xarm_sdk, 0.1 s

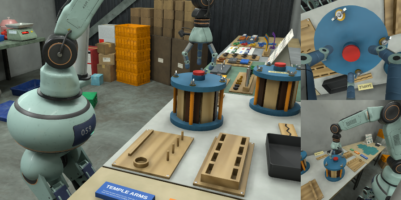R 420 280 241, -1 1 -100, 72 70 0, 85, tips 0 -51 146, 44 25 146, -44 25 147. Base. Camera 698 -905 516, -36 87 -33, 92 38 0
arm.set_servo_cartesian([419.7, 279.7, 241.2, -180.0, -0.5, 134.1])
arm.set_gripper_position(511)
arm.move_thumb(0.0, -51.3, 146.3)
arm.move_index(43.7, 25.3, 146.2)
arm.move_middle(-43.7, 25.1, 146.7)
base.move(0.0, 0.0, 0.0)

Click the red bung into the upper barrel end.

arm.set_servo_cartesian([419.4, 280.6, 288.2, -179.9, -0.5, 134.1])
arm.set_gripper_position(538)
arm.move_thumb(0.0, -53.2, 146.1)
arm.move_index(46.1, 26.4, 146.0)
arm.move_middle(-45.9, 26.6, 146.6)
base.move(0.1, 0.0, 0.0)
